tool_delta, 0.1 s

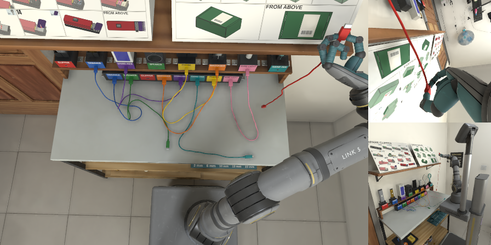R 312 494 337, 2 -42 91, -100 0 2, 6, tips 15 26 90, 16 51 92, 5 38 52. Base. Camera 1145, 0 96 29, 100 0 0

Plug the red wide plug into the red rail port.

R470502518500500500494t502517491i502484490m500500501 B500500500
